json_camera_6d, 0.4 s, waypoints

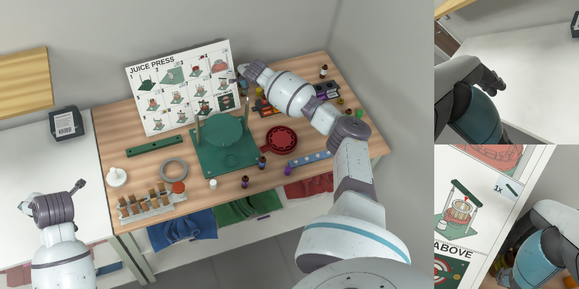R 119 -254 1761, 1 53 85, -12 -84 53, 20, tips 22 38 152, 33 78 154, 9 79 154. L -494 222 1188, 1 54 84, 91 34 -23, 119, tips 21 13 152, 30 -130 154, 6 -130 154. Base. Camera 1406, -1 -54 -84
{"right": {"position": [0.119, -0.254, 1.761], "rotation": [-0.993, 0.108, -0.053, -0.120, -0.840, 0.530], "gripper": 0.020, "thumb": [0.022, 0.038, 0.152], "index": [0.033, 0.078, 0.154], "middle": [0.009, 0.079, 0.154]}, "left": {"position": [-0.494, 0.222, 1.188], "rotation": [0.415, -0.772, 0.482, 0.910, 0.343, -0.233], "gripper": 0.119, "thumb": [0.021, 0.013, 0.152], "index": [0.030, -0.130, 0.154], "middle": [0.006, -0.130, 0.154]}, "base": [0.000, 0.000, 0.000]}

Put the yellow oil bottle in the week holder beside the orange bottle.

{"right": {"position": [0.120, -0.258, 1.755], "rotation": [-0.993, 0.108, -0.053, -0.120, -0.840, 0.530], "gripper": 0.005, "thumb": [0.022, 0.044, 0.151], "index": [0.033, 0.075, 0.153], "middle": [0.009, 0.075, 0.153]}, "left": {"position": [-0.494, 0.222, 1.188], "rotation": [0.415, -0.772, 0.482, 0.910, 0.343, -0.233], "gripper": 0.119, "thumb": [0.021, 0.013, 0.152], "index": [0.030, -0.130, 0.154], "middle": [0.006, -0.130, 0.154]}, "base": [0.000, 0.000, 0.000]}
